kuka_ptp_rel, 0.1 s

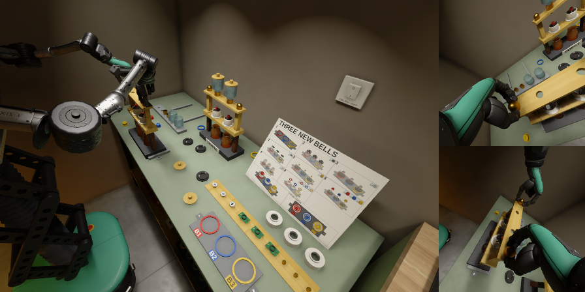R joints 67 24 -59 78 86 -75 -39, 521 -6 1049, 0 -1 -100, 11 99 -1, 21, tips 14 29 124, 24 64 125, 6 65 125, -9 40 64, -21 39 57. L joints 50 54 -47 113 41 -81 50, 518 224 1051, 0 1 -100, -100 -9 0, 20, tips 15 -29 124, 24 -64 125, 6 -66 125, -10 -40 63, -21 -39 57. Torso joints 360. Base. Camera 305 -808 1443, 48 61 -62, 80 -59 4

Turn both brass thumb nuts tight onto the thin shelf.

R: PTP_REL {A1 -0.44, A2 1.45, A3 -1.25, A4 4.85, A5 -8.50, A6 1.57, A7 15.93}
R: GRIP(6.3)
R: SET_thumb({thumb_x 0.5, thumb_y 1.5, thumb_z 0.2})
R: SET_middle({middle_x 0.0, middle_y -1.1, middle_z -0.1})
L: PTP_REL {A1 0.10, A2 1.06, A3 0.70, A4 -2.82, A5 8.70, A6 4.56, A7 -14.71}
L: GRIP(4.7)
L: SET_thumb({thumb_x 0.0, thumb_y -1.1, thumb_z -0.5})
L: SET_index({index_x -0.1, index_y 1.2, index_z -0.4})
L: SET_middle({middle_x 0.0, middle_y 1.1, middle_z -0.1})
L: SET_ring({ring_x 0.1, ring_y 0.1, ring_z -1.4})
